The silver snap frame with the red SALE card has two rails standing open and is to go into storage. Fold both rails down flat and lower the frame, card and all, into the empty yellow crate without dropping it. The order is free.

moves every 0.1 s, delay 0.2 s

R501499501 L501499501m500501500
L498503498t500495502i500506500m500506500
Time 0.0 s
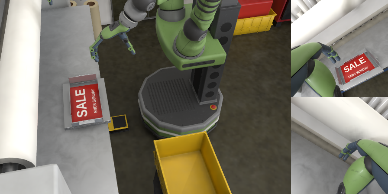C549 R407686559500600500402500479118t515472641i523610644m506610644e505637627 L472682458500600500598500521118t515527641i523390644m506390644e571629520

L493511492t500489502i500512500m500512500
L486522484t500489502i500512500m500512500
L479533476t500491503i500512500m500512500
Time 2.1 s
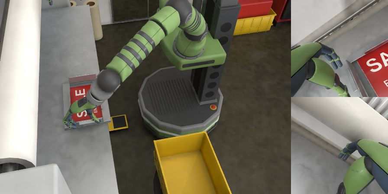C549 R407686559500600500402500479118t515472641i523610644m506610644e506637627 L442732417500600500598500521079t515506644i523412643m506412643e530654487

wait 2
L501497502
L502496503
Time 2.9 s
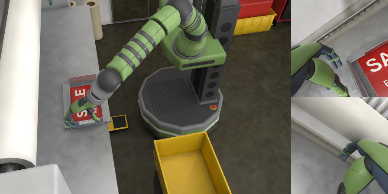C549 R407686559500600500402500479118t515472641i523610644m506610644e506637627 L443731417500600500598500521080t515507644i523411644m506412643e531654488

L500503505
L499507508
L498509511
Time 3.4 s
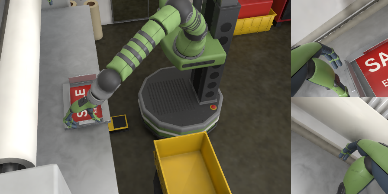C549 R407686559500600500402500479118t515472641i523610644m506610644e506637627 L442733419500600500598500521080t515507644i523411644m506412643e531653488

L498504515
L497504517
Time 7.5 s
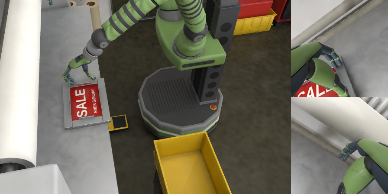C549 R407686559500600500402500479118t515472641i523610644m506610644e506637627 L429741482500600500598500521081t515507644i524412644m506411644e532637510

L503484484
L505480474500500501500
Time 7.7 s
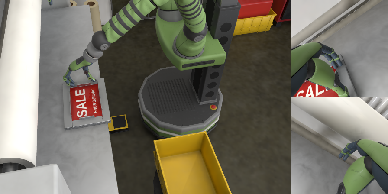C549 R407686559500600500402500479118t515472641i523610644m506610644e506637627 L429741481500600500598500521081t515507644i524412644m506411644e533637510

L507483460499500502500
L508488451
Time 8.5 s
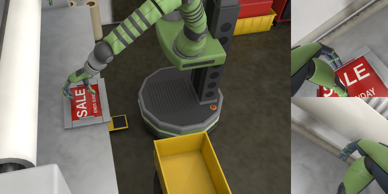C549 R407686559500600500402500479118t515472641i523610644m506610644e506637627 L433736456497600500598503521081t515507644i524412644m506411644e536641501

L502501501
hold
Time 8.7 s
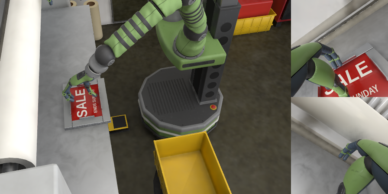C549 R407686559500600500402500479118t515472641i523610644m506610644e506637627 L434737455497600500598503521081t515507644i524412644m506411644e536642500

hold
hold
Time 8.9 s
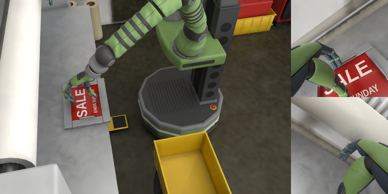C549 R407686559500600500402500479118t515472641i523610644m506610644e506637627 L434738455497600500598503521081t515507644i524412644m506411644e536642500

L503505502t500495501i500505500m500505500
L507511502
L513512504t500495501i500505500m500505500
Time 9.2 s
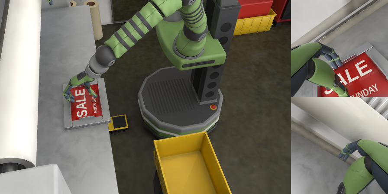C549 R407686559500600500402500479118t515472641i523610644m506610644e506637627 L434738455497600500598503521080t515507644i524412644m506411644e536642500

L519507504t500495501i500505500m501505500
L523502506t500498500i499502500m501501499
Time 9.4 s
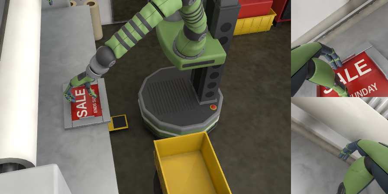C549 R407686559500600500402500479118t515472641i523610644m506610644e506637627 L435740455497600500598503521072t515503644i524416644m506415644e537642499

L525499506t500490502i499507499m500504499
L526499506t500482502i499513498m500508498
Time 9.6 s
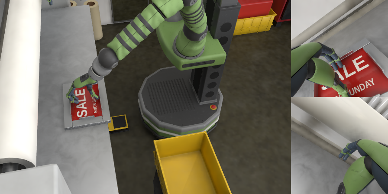C549 R407686559500600500402500479118t515472641i523610644m506610644e506637627 L438741456497600500598503521065t515498645i523419644m506418644e539641500

L525499506t499504499i500501500m500503500
L524499506t499511498m500500501
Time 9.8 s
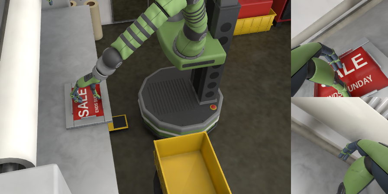C549 R407686559500600500402500479118t515472641i523610644m506610644e506637627 L442741457497600500598503521056t515492647i523422643m506419643e542640501

L520498505t499519496
L513490504t500514497
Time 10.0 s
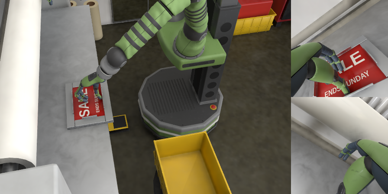C549 R407686559500600500402500479118t515472641i523610644m506610644e506637627 L446741457497600500598503521047t515486647i523425643m506423643e545638502

L506482502501498501500
L508478501507489502500t500507498
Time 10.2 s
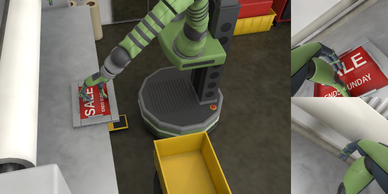C549 R407686559500600500402500479118t515472641i523610644m506610644e506637627 L449741458497600500598503521062t515498645i523421643m506421644e547637503

L515479500514478503500t500502499
L522483501520468504500t500497501
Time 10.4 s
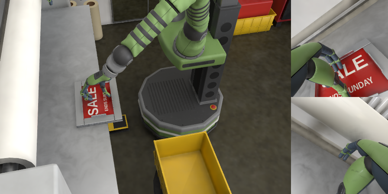C549 R407686559500600500402500479118t515472641i523610644m506610644e506637627 L450738458496600500597504522066t515502644i523421643m506421644e549636504

L527487500523463504500t500496501
L529491501524461504500t500496501
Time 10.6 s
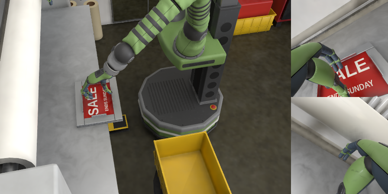C549 R407686559500600500402500479118t515472641i523610644m506610644e506637627 L452735458494600508594503535066t515502644i523421643m506421644e552635506

L530495501525461504500
L530498503525460504500
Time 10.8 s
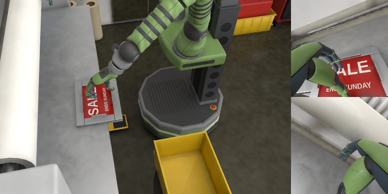C549 R407686559500600500402500479118t515472641i523610644m506610644e506637627 L456733459489597519584499554064t515500645i523421643m506421644e555633508

L530500503525460505500
L531501504525460505500
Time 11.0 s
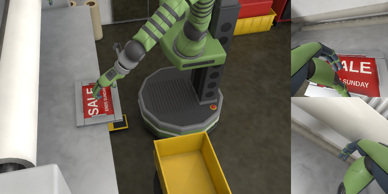C549 R407686559500600500402500479118t515472641i523610644m506610644e505637627 L460732460481594530570492571063t515498645i523421643m506421644e559632510

L531502504525460505500
L530503504525460504500
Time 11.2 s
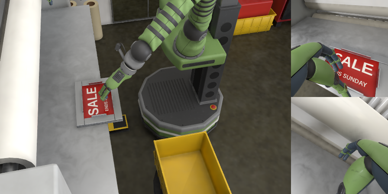C549 R407686559500600500402500479118t515472641i523610644m506610644e505637627 L465732461470588537553483583062t515498645i523421643m506421644e562631512

L528504505525460504500
L524505505525461504500
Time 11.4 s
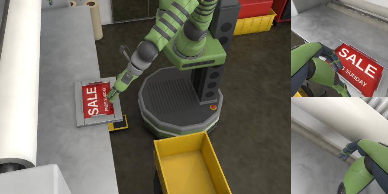C549 R407686559500600500402500479118t515472641i523610644m506610644e505637627 L469732461459581541533471590062t515498645i523421643m506421644e566631514

L521507505525460504500
L515509504524461504500
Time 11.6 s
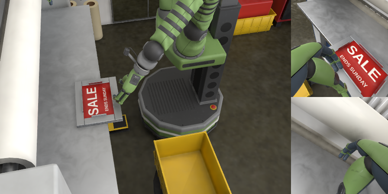C549 R407686559500600500402500479118t515472641i523610644m506610644e505637627 L473733462447574542513459590062t515498645i523421643m506421644e568630516

L511511504524460504500
L506512504525460505500
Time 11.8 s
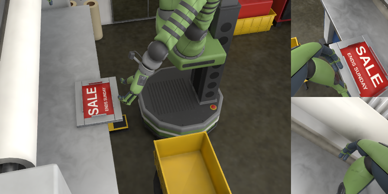C549 R407686559500600500402500479118t515472641i523610644m506610644e505637627 L476734463436567539495446584062t515498645i523421643m506421644e569630517

L501513504525460505500
L498515504525460505500
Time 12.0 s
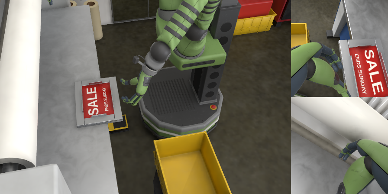C549 R407686559500600500402500479118t515472641i523610644m506610644e505637627 L476735463427560532479435573062t515498645i523421643m506421644e570629518

L494516504525460504500
L493516504525460504500
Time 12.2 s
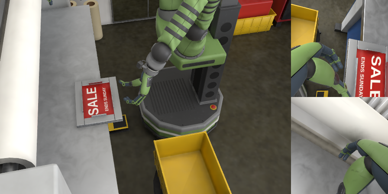C549 R407686559500600500402500479118t515472641i523610644m506610644e505637627 L476737463419554523466425556062t515498645i523421643m506421644e568630517

L492516504524461504500
L493513504522465504500
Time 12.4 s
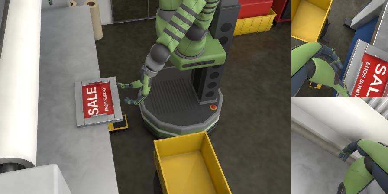C549 R407686559500600500402500479118t515472641i523610644m506610644e505637627 L475740462414549511457417536062t515498645i523421643m506421644e567630516

L494511504518471504500
L496506503512481502500
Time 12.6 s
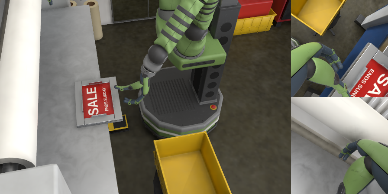C549 R407686559500600500402500479118t515472641i523610644m506610644e505637627 L473742462412547498454413514062t515498645i523421643m506421644e565631514

hold
hold
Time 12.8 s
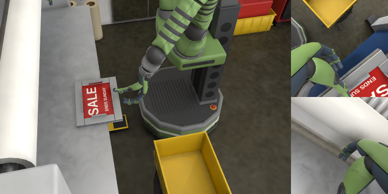C549 R407686559500600500402500479118t515472641i523610644m506610644e505637627 L472744462412545488455411498062t515498645i523421643m506421644e564631513

hold
hold
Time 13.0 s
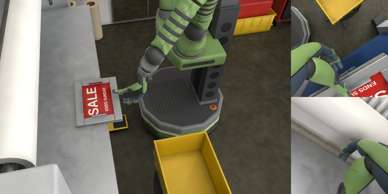C549 R407686559500600500402500479118t515472641i523610644m506610644e505637627 L472745462412546485455411492062t515498645i523421643m506421644e563631513

L491500499t500498500i500502501m500503500
L481500497500501500500t500496500i500504500m500505499
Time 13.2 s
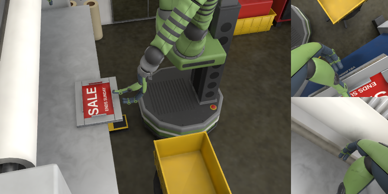C549 R407686559500600500402500479118t515472641i523610644m506610644e505637627 L472745462412546485455411492062t515498645i523421643m506421644e563631513

L472501496500502501500t500496500i500505500m500505500
L470501496t500495501i500505500m500505500
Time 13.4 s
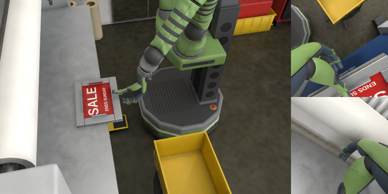C549 R407686559500600500402500479118t515472641i523610644m506610644e505637627 L469745461412546485455411492059t515497645i523423644m506423644e562632512

L473502497t500495500i500505500m500505500
L477502498t500495500i500505500m500505500
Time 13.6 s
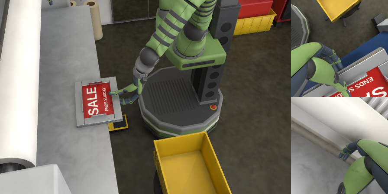C549 R407686559500600500402500479118t515472641i523610644m506610644e505637627 L464746460412545486455411493053t515494646i523426644m506426644e559633509

L485501499t500495500i500505500m500505500
Lt500499500i500505500m500505500
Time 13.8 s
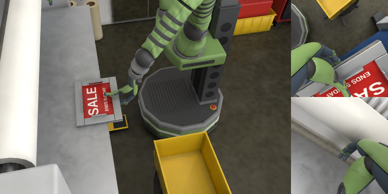C549 R407686559500600500402500479118t515472641i523610644m506610644e505637627 L460746460412545487455411493045t515490646i523429644m506430644e556634507

Lt499501500i500505500m500505500
Li500505500m500505500
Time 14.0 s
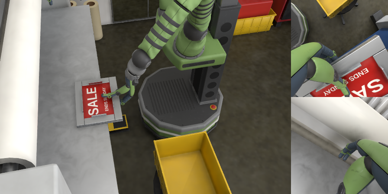C549 R407686559500600500402500479118t515472641i523610644m506610644e506637627 L458746460412545486455411493040t515487646i523432644m506433644e555634506

Li500505500m500505500
Li500505500m500505500
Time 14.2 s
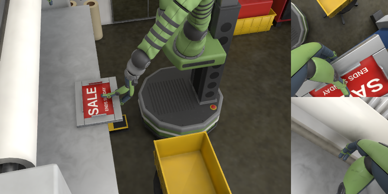C549 R407686559500600500402500479118t515472641i523610644m506610644e506637627 L458746460412545486455411493038t515489646i523435644m506436644e555634506

L501494501i500505500m500505500
L502489501i500505500m500505500
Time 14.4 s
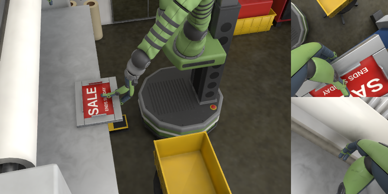C549 R407686559500600500402500479118t515472641i523610644m506610644e506637627 L458746460412545486455411493035t515489646i523438644m506439644e555634506

L504484501i501500500m500501500
L507481502t500495500i500503498m500502498
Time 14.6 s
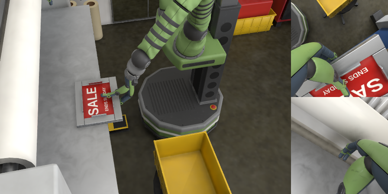C549 R407686559500600500402500479118t515472641i523610644m506610644e506637627 L458746460412545487455411493034t515489646i523439644m506440645e555634507

L510482502t501488501i499507497m500504497
L511484503t501481501i498512495m500507496
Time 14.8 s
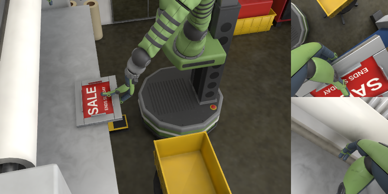C549 R407686559500600500402500479118t515472641i523610644m506610644e506637627 L459743460412545486455411493034t515488646i524439644m506439645e557633508

L509488502t501482501i498513495m500509496
Li498514495
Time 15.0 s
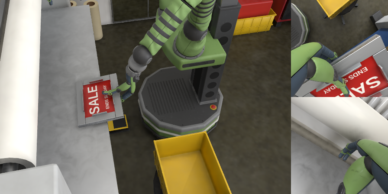C549 R407686559500600500402500479118t515472641i523610644m506610644e506637627 L460740460412545486455411493031t515484647i523439644m506438644e559632510

Lt500487500m499510496
L501496501t500489500i498515495
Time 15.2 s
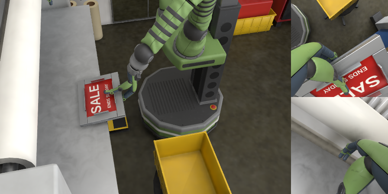C549 R407686559500600500402500479118t515472641i523610644m506610644e506637627 L462739460412546487455411493027t515480647i524438644m507438644e560632511

hold
hold
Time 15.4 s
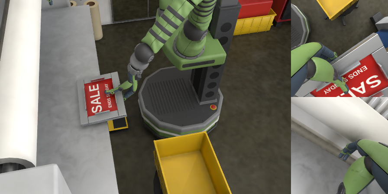C549 R407686559500600500402500479118t515472641i523610644m506610644e506637627 L462739460412546487455411493027t515480647i524438644m506438644e560632511

L511497498
L522497493499500502500
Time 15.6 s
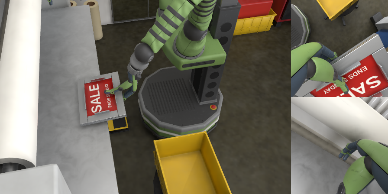C549 R407686559500600500402500479118t515472641i523610644m506610644e506637627 L462739460412546487455411493027t515480647i524439644m506438644e560632511

L538497486
L549497480
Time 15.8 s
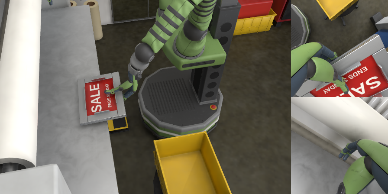C549 R407686559500600500402500479118t515472641i523610644m506610644e506637627 L464739459412546487455411493027t515480647i524439644m506438644e561632512

L558496476499500502500
L564497474499500502500
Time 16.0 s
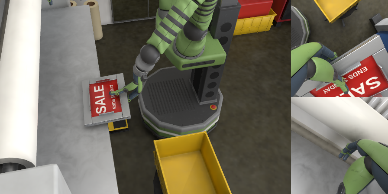C549 R407686559500600500402500479118t515472641i523610644m506610644e506637627 L471739456412545486456411493026t515480647i524439644m506438644e564631513

L567497472
L568498472499500502500
